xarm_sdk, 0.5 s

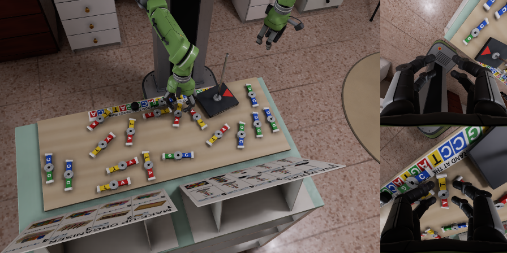R 440 -161 55, 5 -3 -100, 48 88 0, 34, tips 19 -25 146, 18 26 147, -18 24 147, -18 -24 147. L 331 200 190, -4 -3 -100, 57 -82 0, 32, tips 18 24 146, 18 -24 146, -18 -24 146, -18 24 146. Base. Camera 1078 -366 1063, -46 19 -87, 27 96 6
right.set_servo_cartesian([439.6, -161.0, 54.7, 179.9, 3.4, 151.3])
right.set_gripper_position(231)
right.move_thumb(18.8, -24.6, 146.3)
right.move_index(18.4, 25.6, 147.3)
right.move_middle(-18.4, 24.3, 146.8)
right.move_ring(-18.4, -24.2, 146.8)
left.set_servo_cartesian([330.9, 199.9, 189.7, 179.9, 2.7, 35.0])
left.set_gripper_position(214)
left.move_thumb(18.4, 24.0, 146.2)
left.move_index(18.4, -23.8, 146.4)
left.move_middle(-18.4, -23.8, 146.4)
left.move_ring(-18.4, 23.8, 146.4)
base.move(0.0, 0.0, 0.0)

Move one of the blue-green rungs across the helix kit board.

right.set_servo_cartesian([449.1, -155.6, 57.0, 180.0, 3.3, 165.1])
right.set_gripper_position(220)
right.move_thumb(18.8, -24.0, 145.5)
right.move_index(18.4, 24.8, 147.3)
right.move_middle(-18.4, 24.2, 146.9)
right.move_ring(-18.4, -24.1, 146.8)
left.set_servo_cartesian([331.3, 199.9, 189.4, 179.9, 2.7, 35.0])
left.set_gripper_position(215)
left.move_thumb(18.4, 24.3, 146.3)
left.move_index(18.4, -24.1, 146.5)
left.move_middle(-18.4, -24.1, 146.5)
left.move_ring(-18.4, 24.1, 146.5)
